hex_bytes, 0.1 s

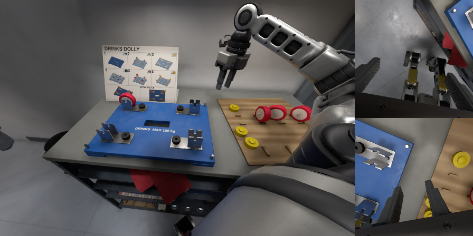R 185 220 444, -8 100 1, 87 6 49, 38. L -327 152 80, 0 100 0, 83 0 56, 110. Base. Head -34 42. Camera 1260, 0 67 74, 100 0 0

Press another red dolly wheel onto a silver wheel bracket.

76491180E7E77E98B0A6C800800800800800800000800800800800800
